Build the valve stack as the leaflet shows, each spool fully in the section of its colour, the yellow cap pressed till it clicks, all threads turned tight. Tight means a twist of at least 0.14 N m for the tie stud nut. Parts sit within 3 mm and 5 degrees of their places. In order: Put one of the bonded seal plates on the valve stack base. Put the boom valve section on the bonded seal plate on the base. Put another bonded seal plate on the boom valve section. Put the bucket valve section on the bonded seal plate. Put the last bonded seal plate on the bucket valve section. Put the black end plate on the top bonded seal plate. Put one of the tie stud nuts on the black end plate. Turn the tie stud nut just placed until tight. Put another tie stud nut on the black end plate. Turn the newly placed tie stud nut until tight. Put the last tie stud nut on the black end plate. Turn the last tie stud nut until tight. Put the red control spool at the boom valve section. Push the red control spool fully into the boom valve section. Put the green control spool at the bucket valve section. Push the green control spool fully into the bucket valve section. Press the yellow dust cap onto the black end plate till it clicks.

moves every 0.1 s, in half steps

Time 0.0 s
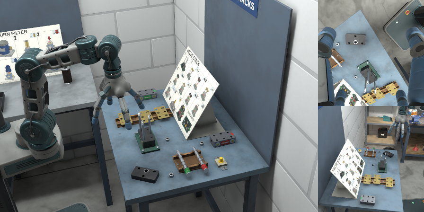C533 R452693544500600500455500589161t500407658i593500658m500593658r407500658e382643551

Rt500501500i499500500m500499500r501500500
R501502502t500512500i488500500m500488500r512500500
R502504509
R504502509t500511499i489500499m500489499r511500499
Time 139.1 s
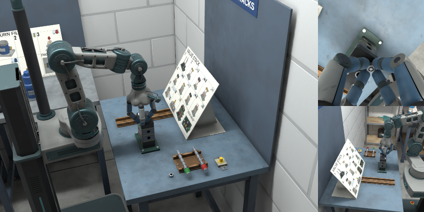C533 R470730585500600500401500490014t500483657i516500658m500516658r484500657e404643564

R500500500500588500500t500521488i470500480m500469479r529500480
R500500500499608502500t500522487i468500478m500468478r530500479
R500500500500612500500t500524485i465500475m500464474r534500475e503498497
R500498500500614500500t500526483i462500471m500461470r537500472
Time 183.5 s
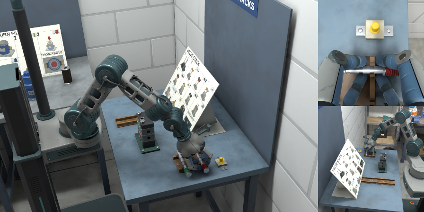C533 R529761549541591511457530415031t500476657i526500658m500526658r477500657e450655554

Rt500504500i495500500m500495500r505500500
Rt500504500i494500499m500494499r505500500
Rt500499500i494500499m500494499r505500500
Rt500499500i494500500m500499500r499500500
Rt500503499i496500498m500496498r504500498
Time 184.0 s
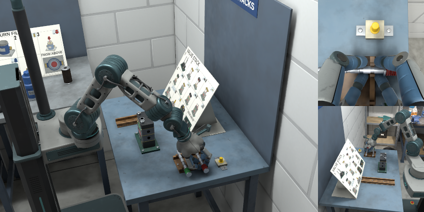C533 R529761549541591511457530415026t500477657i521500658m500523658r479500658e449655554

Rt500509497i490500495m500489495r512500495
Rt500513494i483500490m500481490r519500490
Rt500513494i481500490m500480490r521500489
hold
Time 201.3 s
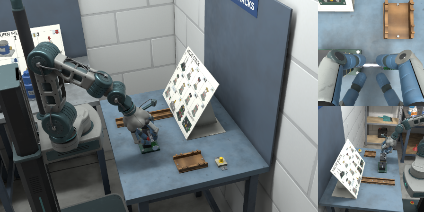C533 R476738566540591514457532416033t500475658i525500658m500527658r475500658e390642561

R500472454509498505500t500505500i495500500m500495500r506500500
R511486443514496508500t500505500i495500500m500495500r506500500
R514496440516496510500t500505500i495500500m500495500r506500500
R518502443514496510500t500505500i495500500m500495500r506500500e552512460
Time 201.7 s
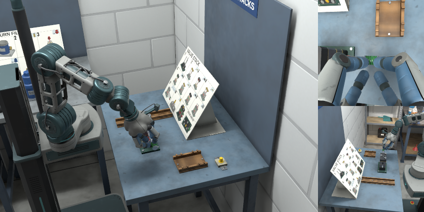C533 R478735555534591524457538418020t500481658i519500658m500521658r482500658e395643559

R518506447512496508500t500505500i495500500m500495500r506500500
R518516455509498505500t500505500i495500500m500495500r506500500
R521524466t500505500i495500500m500495500r506500500
R521528485502500501500t500505500i495500500m500494500r506500500
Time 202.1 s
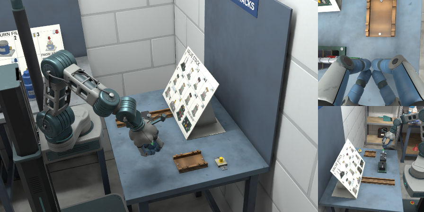C533 R482739546531591529457541420009t500487658i513500658m500515658r489500658e405646551

R515526498t500506500i495500500m500494500r506500500
R508520508t500506500i494500500m500494500
R502514515t500506499i494500499m500493499r505500498
R497506520t500505498i495500498m500495498r507500497
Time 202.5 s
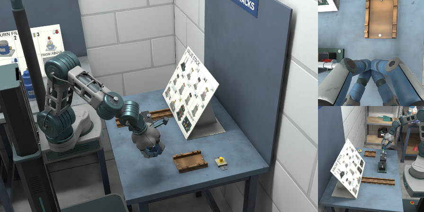C533 R484743548531590530457541420004t500489660i511500659m500512659r489500660e408647549

R494502521t500508496i492500496m500491496r510500495
R493500525m500492496
R491500535t500508496i492500496m500492496
R487500546t500512494i485500492m500485492r516500492
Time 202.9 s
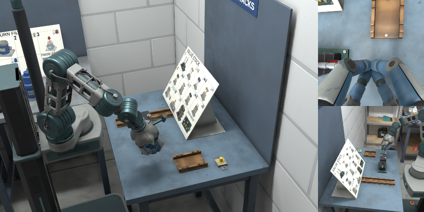C533 R482743553531590529456541420003t500490659i511500659m500512659r491500659e406646552

R486500552t500523486i470500480m500470480r531500479
R485502556t500532477i458500465m500458465r543500463
R488502553t500532476i458500463m500458463r544500461
R488500544m500458464
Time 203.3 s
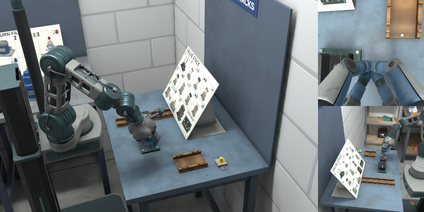C533 R480743564531590530457541420000t500491659i509500658m500509658r492500659e403644556

R491500535i459500464r543500462
R493500525t500531477
R495500517
R497498510
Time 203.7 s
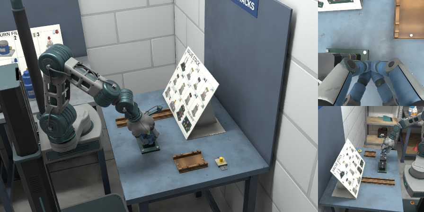C533 R478743569531591529457541420000t500491658i508500658m500509658r492500659e401643558

hold
R499500504
hold
R502498499t500531478i460500465m500459465r542500463
R511488474498500499500t500521485i471500477m500470477r531500475
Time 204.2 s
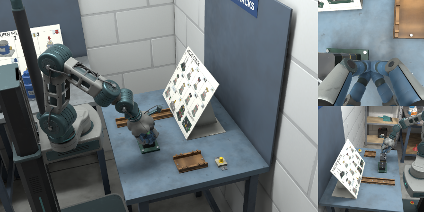C533 R478743569531590530457541420000t500491659i509500658m500509658r492500659e401643558

R525476447494500498500t500499496i496500493m500495493r505500492
R554478440488502497500t500484500i514500499m500513499r485500498
R582486450485504494500t500485500i516500501m500515500r484500500
R602498467481504493500i514500502e564514492
